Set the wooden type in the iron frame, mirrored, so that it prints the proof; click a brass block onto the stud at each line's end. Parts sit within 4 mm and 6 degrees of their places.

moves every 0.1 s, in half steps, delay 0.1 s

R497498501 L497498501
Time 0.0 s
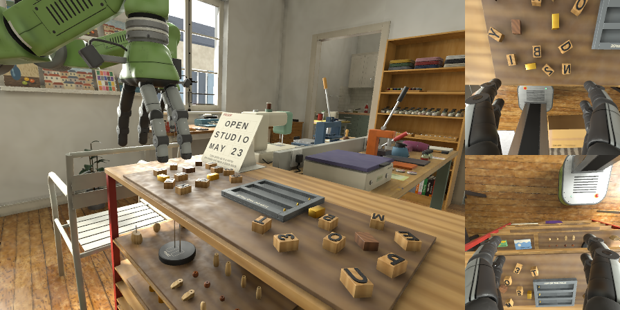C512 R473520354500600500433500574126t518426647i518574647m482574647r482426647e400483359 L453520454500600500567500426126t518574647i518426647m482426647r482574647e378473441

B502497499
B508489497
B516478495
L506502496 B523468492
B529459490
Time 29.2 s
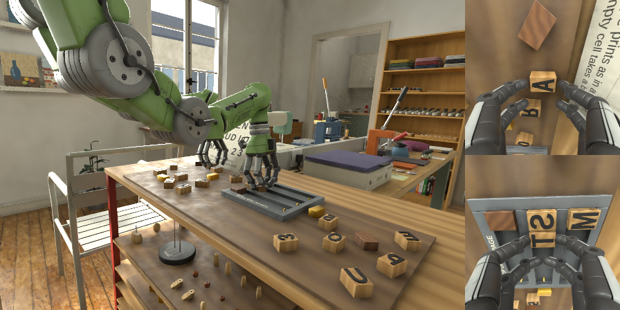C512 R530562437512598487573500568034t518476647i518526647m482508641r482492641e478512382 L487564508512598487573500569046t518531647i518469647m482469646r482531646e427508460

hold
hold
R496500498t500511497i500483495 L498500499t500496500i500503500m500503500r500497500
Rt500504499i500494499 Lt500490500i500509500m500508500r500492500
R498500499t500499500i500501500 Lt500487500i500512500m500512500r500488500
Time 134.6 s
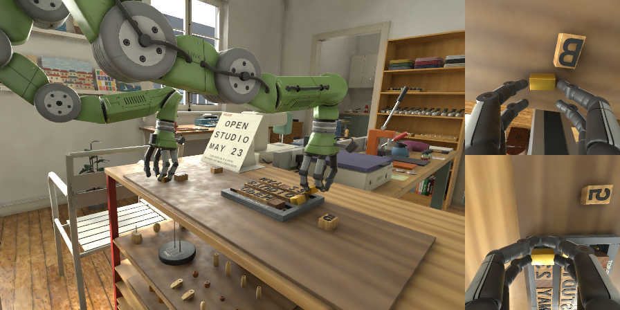C512 R565557421500600500427500431002t519488643i518506641m482525646r482475646e502491377 L445565461489598486578500438046t518531647i518469647m482469646r482531646e392507421

hold
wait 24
R497500501
R497504501
R497508501
R496512500
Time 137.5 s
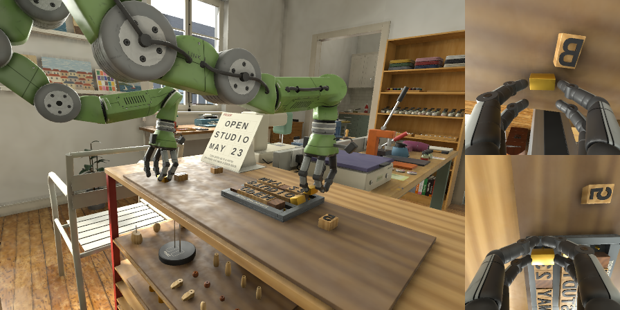C512 R565558422500600500427500431002t519488643i518506641m482525646r482475646e501491377 L445565461489598486578500438046t518531647i518469647m482469646r482531646e392507421

R496510500
R495506502
R497504503
R498504499
R499506497
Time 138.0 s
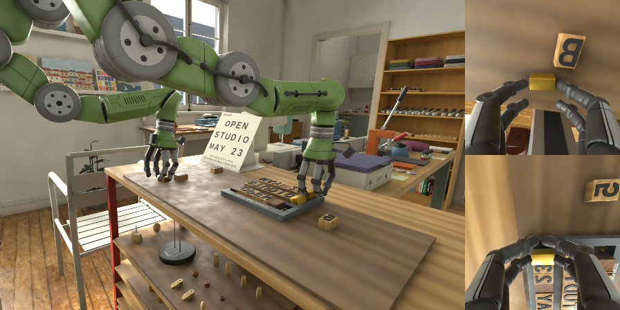C512 R564561422500600500427500431002t519488643i518506641m482525646r482475646e501493378 L445565461489598486578500438046t518531647i518469647m482469646r482531646e392507421

R499508497
Rm500481494
hold
R498504499
hold
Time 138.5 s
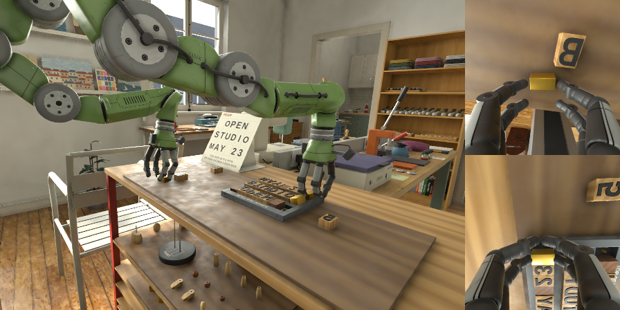C512 R565562422500600500427500432002t519488643i518506641m482526646r482475646e502493378 L445565461489598486578500438046t518531647i518469647m482469646r482531646e392507421

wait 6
Lt500499500i500501500
Rt500498500i500503500m500483495r500516495 Lt500493500i500506500m500506500r500494500
R499504497t500491502i500511503m500492498r500508498 L498502499t500488500i500512500m500511500r500489500
Rt500485503i500520505m500501500r500498500 Lt500488500i500512500m500512500r500489500
Rt500485503i500520504m500504500r500495500 L500500500t500498499i500502499m500501500r500499500
Rt500491502m500503501 Lt500494497i500511496m500504498r500496498
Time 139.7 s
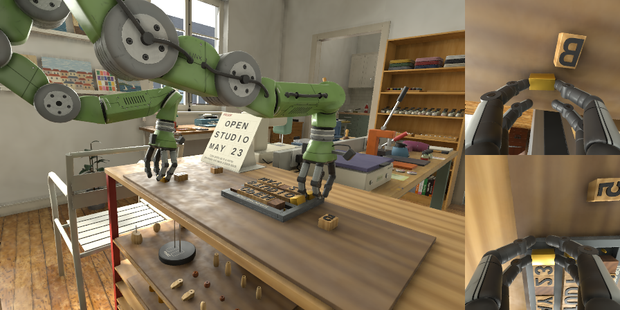C512 R565562422500600500427500431021t519480645i518516644m482527646r482475646e502493378 L445565461489599487578500438036t518524648i518473648m482478646r482522646e392507421

R496498498i500506501m500503501 Lt500489495i500519493m500510495r500489495
R497482497m500503501 Lt500485495i500523492m500515494r500485494
R497466497 L499496497i500522493r500489496
R497462492 L497480497i500521493m500505498
R496472485m500499500 L502462496500498500500m500501500r500499500
